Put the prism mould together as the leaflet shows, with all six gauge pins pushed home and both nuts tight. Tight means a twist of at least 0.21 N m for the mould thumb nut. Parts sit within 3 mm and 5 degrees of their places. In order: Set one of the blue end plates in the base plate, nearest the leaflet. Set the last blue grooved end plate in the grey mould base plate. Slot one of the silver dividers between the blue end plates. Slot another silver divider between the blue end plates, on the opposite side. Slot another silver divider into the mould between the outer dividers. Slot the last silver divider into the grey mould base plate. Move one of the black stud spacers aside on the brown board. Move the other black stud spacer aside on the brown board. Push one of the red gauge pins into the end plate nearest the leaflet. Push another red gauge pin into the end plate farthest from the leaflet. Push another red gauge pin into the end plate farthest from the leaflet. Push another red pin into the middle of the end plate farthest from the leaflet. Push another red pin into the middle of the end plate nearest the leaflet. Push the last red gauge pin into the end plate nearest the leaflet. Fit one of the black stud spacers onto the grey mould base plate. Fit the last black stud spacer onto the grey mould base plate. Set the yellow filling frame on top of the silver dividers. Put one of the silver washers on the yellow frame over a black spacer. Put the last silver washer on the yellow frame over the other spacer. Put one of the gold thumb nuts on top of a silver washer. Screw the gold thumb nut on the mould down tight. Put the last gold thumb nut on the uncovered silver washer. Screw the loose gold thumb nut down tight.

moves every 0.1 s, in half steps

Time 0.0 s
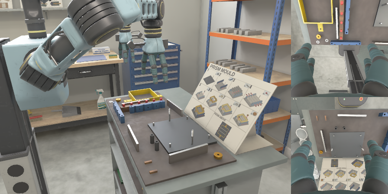C521 R505554444500600500468500595112t519434631i519566631m481566631r481434631e472502375 L473558538500600500532500405112t519566631i519434631m481434631r481566631e409516578

R498500499 L498498499
R498496499 L498496499
R498484499e501486503 L498486499e503486499
R498468499e502470501 L498470499e503470499
R497452498e502452501 L497452498e503452499
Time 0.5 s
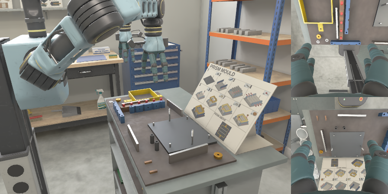C521 R505552444500600500468500595112t519434631i519566631m481566631r481434631e472501375 L473556538500600500532500405112t519566631i519434631m481434631r481566631e409514578

R497438498e501442503 L496436500e503442499
R497430498e500438504 L496430500e501438498
R497432501e500440504 L498432499e501440498
R497438501e501442503 L498438499e504444498
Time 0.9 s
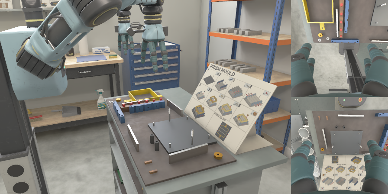C521 R505542444500600500468500595112t519434631i519566631m481566631r481434631e472491375 L472546538500600500532500405112t519566631i519434631m481434631r481566631e409505578

R497444501e502444504 L498442499e503444499
R498442499e501444503 L498442499e503444499
R498446499e502446501 L498444499e503446499
R497444498e502446501 L497444498e503446499
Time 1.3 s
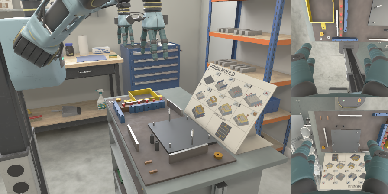C521 R505533444500600500468500595112t519434631i519566631m481566631r481434631e472482375 L473536538500600500532500405112t519566631i519434631m481434631r481566631e409496578

R497446498e502446501 L496446500e503446499
R497444498e502444501 L497446501e500444500
R498446499e503444502 L497446501e503444499
R498452499e503446502 L498452499e502444501
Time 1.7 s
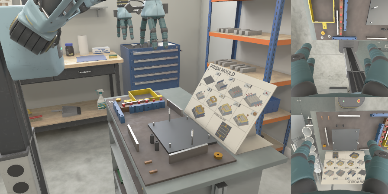C521 R505525444500600500468500595112t519434631i519566631m481566631r481434631e472474375 L473528538500600500532500405112t519566631i519434631m481434631r481566631e409487578

R497466501e503458502 L497464498e502458501
hold
hold
R498496499
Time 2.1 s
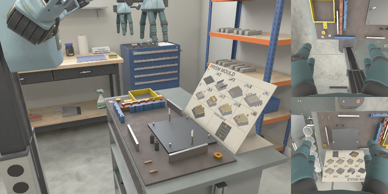C521 R505521444500600500468500595112t519434631i519566631m481566631r481434631e472468375 L472524538500600500532500405112t519566631i519434631m481434631r481566631e408482578

L498498499
hold
hold
B500500498
B501498492
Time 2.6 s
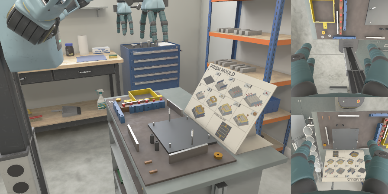C521 R505520444500600500469500595112t519434631i519566631m481566631r481434631e472468375 L473524538500600500532500405112t519566631i519434631m481434631r481566631e409482578

B501496481
B502493469
B503491457
B504489447
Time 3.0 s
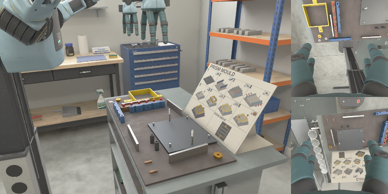C521 R505520430500600500478500598112t519434631i519566631m481566631r481434631e467468366 L482524527500600500522500403112t519566631i519434631m481434631r481566631e420482574

B504487438
B504486430
B505484424
B505483420
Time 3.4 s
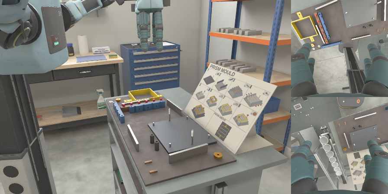C521 R501520402500600500498500600112t519434631i519566631m481566631r481434631e451468347 L498524501500600500502500400112t519566631i519434631m481434631r481566631e445482560

B505483418
B505483417
B505483418
B505483421
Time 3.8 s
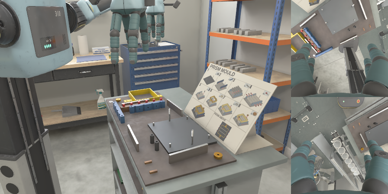C521 R489520370500600500521500598112t519434631i519566631m481566631r481434631e428468329 L509523468500600500479500402112t519566631i519434631m481434631r481566631e472482538

B505484426
B505484432
B505486440
B504489449
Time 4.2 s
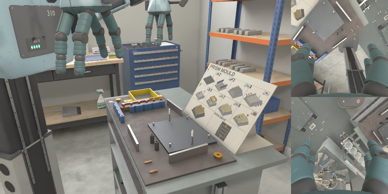C521 R473519349500600500539500592112t519434631i519566631m481566631r481434631e406469318 L511523440500600500461500408112t519566631i519434631m481434631r481566631e491481511

B502492459
B501494471
B500497484
hold
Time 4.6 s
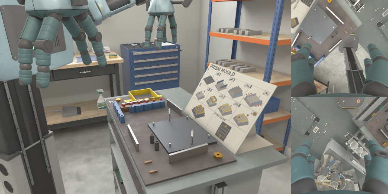C521 R466520339500600500546500589112t519434631i519566631m481566631r481434631e394470314 L511523428500600500454500411112t519566631i519434631m481434631r481566631e497481498

hold
hold
hold
hold
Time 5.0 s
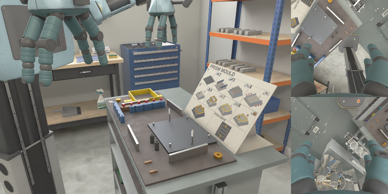C521 R467520341500600500546500589112t519434631i519566631m481566631r481434631e395470314 L512523429500600500454500411112t519566631i519434631m481434631r481566631e497481498

hold
hold
R500502496
hold
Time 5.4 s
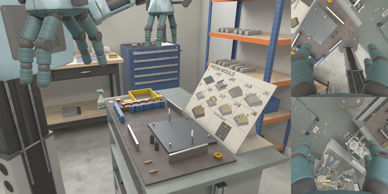C521 R466520340500600500546500589112t519434631i519566631m481566631r481434631e394470314 L511523429500600500454500411112t519566631i519434631m481434631r481566631e497481498

hold
hold
hold
hold
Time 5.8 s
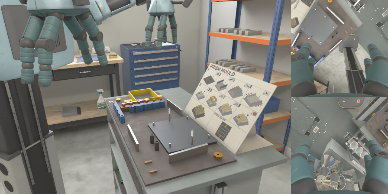C521 R467520340500600500546500589112t519434631i519566631m481566631r481434631e394470314 L512523429500600500454500411112t519566631i519434631m481434631r481566631e497481498

R500504496 L500510504500498500500t500497500i500504500m500504500r500496500
R500504496 L498520518502496501500t500488500i500512500m500512500r500488500
L499536537503492502500t500488500i500512500m500512500r500488500
L501546552504488500500t500489500i500511500m500511500r500489500
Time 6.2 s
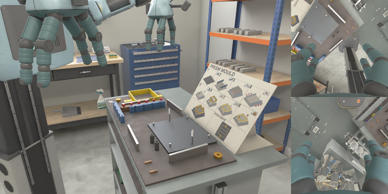C521 R466520340500600500546500589112t519434631i519566631m481566631r481434631e394470314 L511526433500600501457500410093t519554631i519445631m481445631r481555631e497483501

L499560567504484500500t500489500i500511500m500511500r500489500
L497568581506480501500t500489500i500511500m500511500r500489500
L495576588508478502500t500489500i500511500m500511500r500489500
L495580593508478502500t500489500i500511500m500511500r500489500
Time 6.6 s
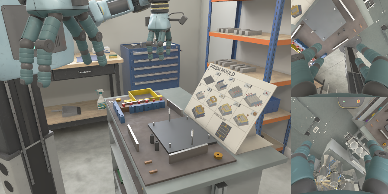C521 R467520340500600500546500589112t519434631i519566631m481566631r481434631e394470314 L510537446499600503466503406068t519541631i519457631m481457631r481543631e493489512

L495580593508478502500t500489500i500511500m500511500r500489500
L495582596508480502500t500488500i500511500m500511500r500489500
L495580596508480502500t500488500i500512500m500512500r500488500
L493582595509478501500t500488500i500512500m500512500r500488500
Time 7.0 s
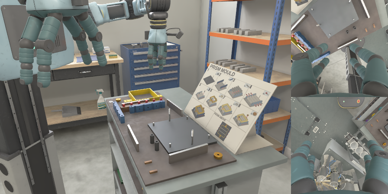C521 R467520340500600500546500589112t519434631i519566631m481566631r481434631e394470314 L509550462497600506477506403040t519526632i519470632m481470632r481530632e486497524

L493580595507478500500t500494500i500512500m500512500r500488500
L493582595507478500500t500496499i500506499m500506499r500494499
L495580596507478500500t500497499i500504499m500504499r500496499
L495582596509478501500t500492498i500509497m500509497r500491497
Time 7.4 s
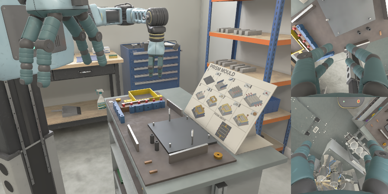C521 R466520340500600500546500589112t519434631i519566631m481566631r481434631e394470314 L508561476496600509488508401026t519521631i519478631m481478631r481522631e475504534

L495580596510478499500t500498500i500504499m500504499r500496499e400542551
L495582596510480499500t500496499i500509498m500509498r500491498
L496580594508480498500t500503501i500497501m500497501r500503501
L496582594508480498500t500503501
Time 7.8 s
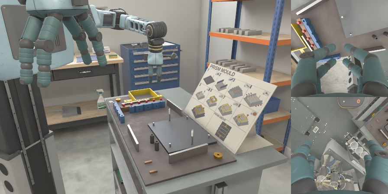C521 R466520340500600500546500589112t519434631i519566631m481566631r481434631e394470314 L507575494495599513501513401017t519518630i519484630m481484630r481516630e464509540

L493582595508478498500
L495582596508478498500
L495582596508478498500e430514518
L495580596508478498500e439510514
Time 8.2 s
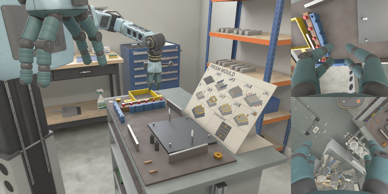C521 R466520340500600500546500589112t519434631i519566631m481566631r481434631e394470314 L506588510494599516513517402023t519520631i519480631m481480631r481520631e455511543

L494582597508480498500e449510511
L495582596508480498500e470494507
L495582593509480496500e485482505
L495578588509480496500e499480502
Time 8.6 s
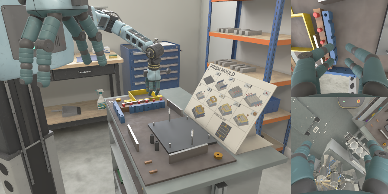C521 R466520340500600500546500589112t519434631i519566631m481566631r481434631e394470314 L504601525492598519524521405023t519520631i519480631m481480631r481520631e451510544

L497572578509484496500e513480498
L498566564507486497500e521480496
L498556541e525484494
L500544523e525488494
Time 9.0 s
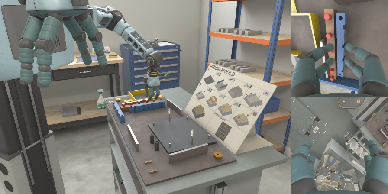C521 R467520340500600500546500589112t519434631i519566631m481566631r481434631e394470314 L504611536492597522531523408023t519520631i519480631m481480631r481520631e456507543

L500528507501498498500e512494496
L500514500
hold
hold
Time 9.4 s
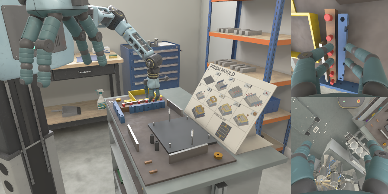C521 R466520340500600500546500589112t519434631i519566631m481566631r481434631e394470314 L504614537493597522532523408023t519520631i519480631m481480631r481520631e458507542

hold
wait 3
L501502491
L501504491
hold
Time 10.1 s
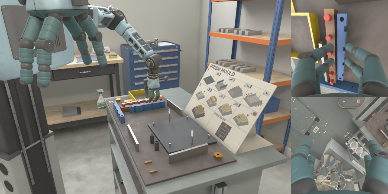C521 R466520340500600500546500589112t519434631i519566631m481566631r481434631e394470314 L504614536493597522532523408023t519520631i519480631m481480631r481520631e458507542

hold
hold
L502518497
L501532498501498503500
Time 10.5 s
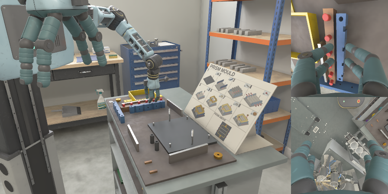C521 R466520340500600500546500589112t519434631i519566631m481566631r481434631e394470314 L504615536493597522532523408023t519520631i519480631m481480631r481520631e459507542

L502538497
L502534497e527502491
L502524492500500500500e519500493
L501520491e518498494
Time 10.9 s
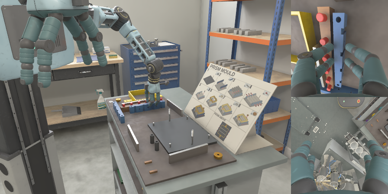C521 R467520340500600500546500589112t519434631i519566631m481566631r481434631e394470314 L504620536491597522532524408023t519520631i519480631m481480631r481520631e464508540

L500516488
L499514490
L501512491
Li500502500m500502500
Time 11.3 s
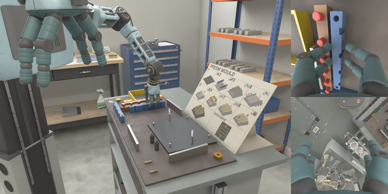C521 R466520340500600500546500589112t519434631i519566631m481566631r481434631e394470314 L504622536492597522532524408026t519520631i519478631m481477631r481520631e466508539

Li500503500m500503500
Lm500504500
Li500504500
Li500505499m500505499
L502504492t500495500i500502499m500502499r500496500
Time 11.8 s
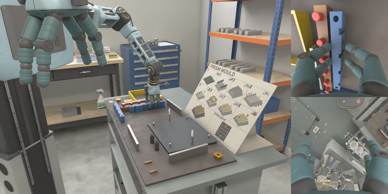C521 R466520340500600500546500589112t519434631i519566631m481566631r481434631e394470314 L504622536492597523532524408026t519520631i519478632m481477632r481520631e467508539

Li500501499
Lt500495500
Lt500495500i500501500m500501500r500496501
Lt500495500i500501500r500496501
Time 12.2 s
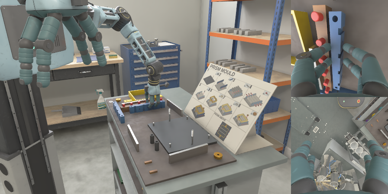C521 R466520340500600500546500589112t519434631i519566631m481566631r481434631e394470314 L504622536492597522532524408021t519514631i519476631m481476631r481516631e467508538

Lt500495500i500501500r500496501
Lt500495500r500494500
Lt500499500r500494500
Lr500494499
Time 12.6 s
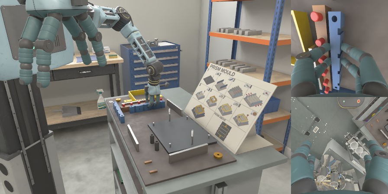C521 R466520340500600500546500589112t519434631i519566631m481566631r481434631e394470314 L504622535492597522532524408018t519510632i519475632m481475632r481510632e467508538

Lt500498499r500498499
Lt500488495i500517495m500517495r500485493
Lt500480489i500531487m500532486r500472483
Lt500474484i500541478m500542477r500464474
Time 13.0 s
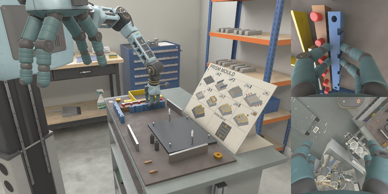C521 R466520340500600500546500589112t519434631i519566631m481566631r481434631e394470314 L504622535492597522532524408014t519507630i519477631m481477631r481507631e467508538

Lt500476485
Lr500466475
hold
Lt500477486
hold
L500498496
L500492496
L500484496
L500474496
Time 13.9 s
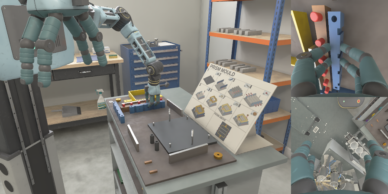C521 R467520340500600500546500589112t519434631i519566631m481566631r481434631e394470314 L504622535492597522532523408014t519507630i519477631m481477631r481507631e466508539

L505454489500504500500
L511432479499510502500
L526418457497526505500
L548410429492544509500
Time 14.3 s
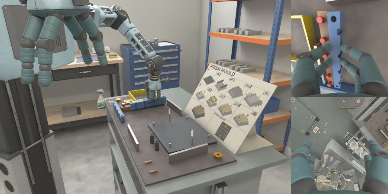C521 R467520341500600500546500589112t519434631i519566631m481566631r481434631e394470314 L506614533493597521528522407014t519507630i519477631m481478631r481508631e462506541

L570428405488560512500
L585452388485570512500
L592476381485576512500
L592488378484578511500
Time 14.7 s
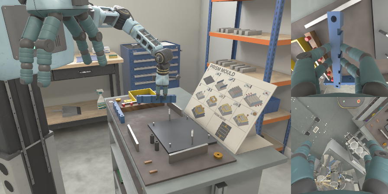C521 R467520340500600500546500589112t519434631i519566631m481566631r481434631e394470314 L516605521495598517498517402014t519507630i519477631m481478631r481508631e468507538

L592496378485580509500
L590496377486580508500
L589496379487580506500e575518436
L592494378486578503500e571514431
